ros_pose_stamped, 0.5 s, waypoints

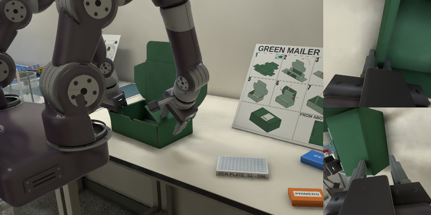R 417 -125 84, 28 60 -75, -4 -77 -63, 55. L 427 131 18, 18 -1 -98, -5 -100 0, 14. Base. Camera -295 -754 448, 69 65 -32, 67 -74 -6
right_pose: {position: {x: 0.4171, y: -0.1253, z: 0.0835}, orientation: {x: -0.933, y: 0.067, z: -0.128, w: 0.330}}
right_gripper: {position: 0.0554}
left_pose: {position: {x: 0.4269, y: 0.1309, z: 0.0177}, orientation: {x: 0.996, y: -0.027, z: 0.090, w: 0.002}}
left_gripper: {position: 0.0137}
base: {forward: 0.0000, left: 0.0000, turn_left: 0.000}

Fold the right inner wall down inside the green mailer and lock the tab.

right_pose: {position: {x: 0.4185, y: -0.0832, z: 0.0697}, orientation: {x: -0.987, y: 0.041, z: -0.099, w: 0.123}}
right_gripper: {position: 0.0562}
left_pose: {position: {x: 0.4272, y: 0.1315, z: 0.0140}, orientation: {x: 0.996, y: -0.027, z: 0.090, w: 0.003}}
left_gripper: {position: 0.0095}
base: {forward: 0.0001, left: 0.0000, turn_left: 0.000}
